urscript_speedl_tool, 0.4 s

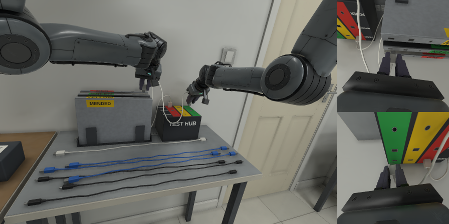R 142 231 827, -18 76 62, -92 10 -39, 19. L -89 149 697, -20 77 61, -97 -8 -22, 19. Base. Camera 405, 3 35 94, 100 -10 0

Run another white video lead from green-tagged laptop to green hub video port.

speedl(in_tool([-0.009, 0.014, 0.018, 0.00, -0.18, 0.30]), a=5) # right
rq_move(255) # right
speedl(in_tool([-0.010, -0.015, 0.026, 0.00, -0.18, -0.23]), a=5) # left
rq_move(255) # left
set_base([0.000, 0.000, 0.000])
